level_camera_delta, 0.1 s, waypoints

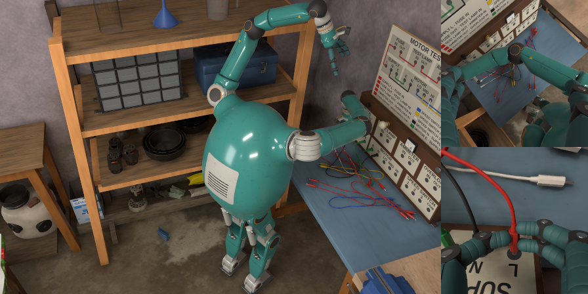R 692 1295 1595, 24 97 -1, -34 10 94, 5, tips 0 -12 130, 12 10 130, -12 11 131. L 472 738 1348, 51 85 -14, -43 11 -90, 126, tips 0 75 145, 12 -74 147, -12 -74 147. Base. Camera 1350, 0 66 75, 100 0 0

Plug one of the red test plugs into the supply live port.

R515500505500501499495t500515490i500489493m500486492 L500500501 B500500500
